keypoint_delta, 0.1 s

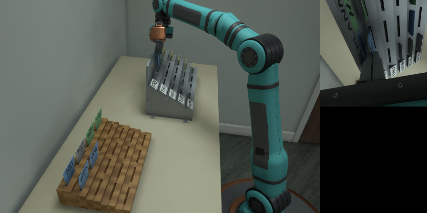R 22 560 1276, -3 99 -13, 99 1 -15, 0. Base. Camera 812, 2 58 82, 100 -4 0

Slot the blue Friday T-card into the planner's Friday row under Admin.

R499512500496501500505501499 B500500500
